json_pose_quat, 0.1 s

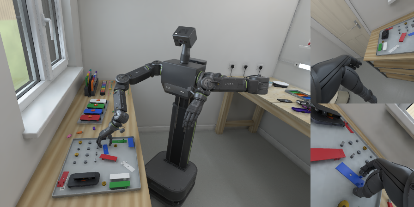R 642 -158 819, 0 0 -100, 82 -57 0, 39, tips 13 14 105, 19 65 106, 5 65 105, -8 34 56, -18 33 50. L 476 273 1082, 0 0 -100, -100 0 0, 81, tips 13 10 103, 18 -89 104, 3 -90 105, -11 -90 102, -24 -88 86. Base. Camera 1231 556 1525, -76 -50 -42, -57 81 8
{"right": {"position": [0.642, -0.158, 0.819], "rotation": [0.000, 0.886, 0.463, -0.002], "gripper": 0.039, "thumb": [0.013, 0.014, 0.105], "index": [0.019, 0.065, 0.106], "middle": [0.005, 0.065, 0.105], "ring": [-0.008, 0.034, 0.056], "little": [-0.018, 0.033, 0.050]}, "left": {"position": [0.476, 0.273, 1.082], "rotation": [0.001, 0.707, -0.707, 0.000], "gripper": 0.081, "thumb": [0.013, 0.010, 0.103], "index": [0.018, -0.089, 0.104], "middle": [0.003, -0.090, 0.105], "ring": [-0.011, -0.090, 0.102], "little": [-0.024, -0.088, 0.086]}, "base": [0.000, 0.000, 0.000]}

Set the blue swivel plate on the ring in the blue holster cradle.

{"right": {"position": [0.642, -0.158, 0.817], "rotation": [0.000, 0.886, 0.463, -0.001], "ring": [-0.008, 0.034, 0.055]}, "left": {"position": [0.476, 0.273, 1.083]}}
